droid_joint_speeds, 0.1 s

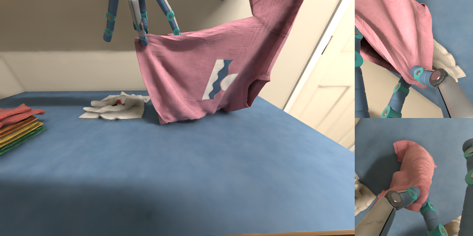R joints 118 66 -88 101 103 -80 -126, 507 -215 377, 38 3 -92, -92 -7 -38, 0, tips 0 1 123, 75 0 122, 0 10 126, -83 0 119. L joints 107 45 -84 105 -92 81 -93, 483 94 264, 38 3 -93, -92 -7 -38, 0, tips 0 4 123, 77 0 122, 0 -10 127, -82 0 119. Torso joints 437. Base. Head 3 32. Camera 167 5 251, 85 4 -53, 5 -100 0

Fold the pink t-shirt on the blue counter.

[-0.75, 0.04, -0.52, 1.27, -0.77, 0.64, 1.02, 1.00, 0.000, 0.000, 0.000, 0.000, 0.000, 0.000, 0.000, 0.000, 0.000, 0.000, 0.000, 0.000, -0.81, -0.33, -0.47, 0.28, -0.60, -0.52, 0.57, 1.00, 0.000, 0.000, 0.000, 0.000, 0.000, 0.000, 0.000, 0.000, 0.000, 0.000, 0.000, 0.000, -0.009, 0.000, 0.000, 0.00, 0.00, 0.00]
